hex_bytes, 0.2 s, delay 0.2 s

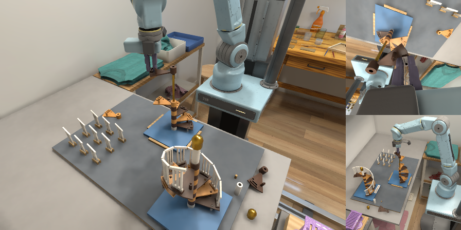R -66 276 575, 0 100 -1, -100 0 10, 9. Base. Camera 566, -1 64 77, 100 1 0

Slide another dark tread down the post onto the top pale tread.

7FE7FE9B77E37FC800FFF800800800
